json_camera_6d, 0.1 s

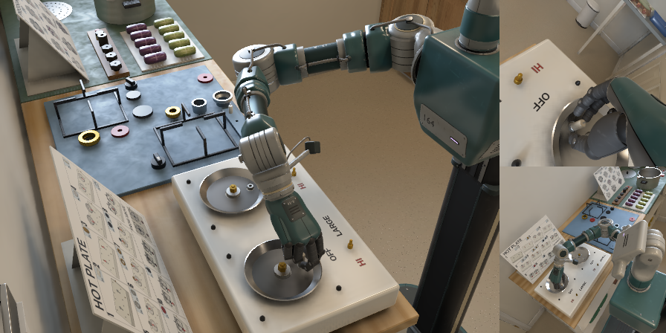R 100 169 1038, 3 76 65, 55 53 -64, 23, tips 15 28 125, 24 66 125, 6 66 125, -10 40 66, -22 39 59. Base. Camera 1767, -2 -76 -65
{"arm": {"position": [0.100, 0.169, 1.038], "rotation": [0.834, -0.377, 0.403, 0.551, 0.531, -0.644], "gripper": 0.023, "thumb": [0.015, 0.028, 0.125], "index": [0.024, 0.066, 0.125], "middle": [0.006, 0.066, 0.125], "ring": [-0.010, 0.040, 0.066], "little": [-0.022, 0.039, 0.059]}, "base": [0.000, 0.000, 0.000]}

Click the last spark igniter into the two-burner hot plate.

{"arm": {"position": [0.099, 0.166, 1.035], "rotation": [0.834, -0.376, 0.403, 0.551, 0.531, -0.644], "gripper": 0.023, "thumb": [0.015, 0.028, 0.125], "index": [0.024, 0.066, 0.125], "middle": [0.006, 0.066, 0.125], "ring": [-0.010, 0.040, 0.066], "little": [-0.022, 0.040, 0.059]}, "base": [0.000, 0.000, 0.000]}
